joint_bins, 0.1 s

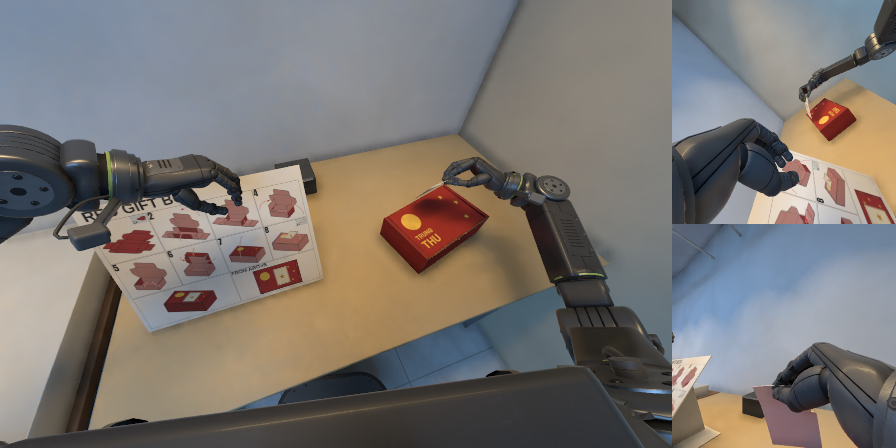R joints 18 46 2 77 133 -70 -37, 522 -322 984, 6 91 -40, 77 21 60, 0, tips 13 37 103, 18 43 105, 4 45 104, -10 47 101, -23 41 91. L joints 61 74 -45 136 98 -50 0, 401 138 1081, 17 -30 -94, -47 81 -34, 13, tips 12 -27 104, 17 -52 105, 4 -52 105, -10 -53 102, -23 -55 92. Torso joints 697. Base. Head -6 52. Camera 127 -8 1360, 61 -7 -79, -11 -99 0

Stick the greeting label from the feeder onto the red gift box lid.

128 128 129 127 128 127 128 0 128 128 128 128 128 128 128 128 128 128 128 128 128 128 128 128 128 128 128 128 128 128 42 128 128 128 128 128 128 128 128 128 128 128 128 128 128 128 128 128 128 128 128 128
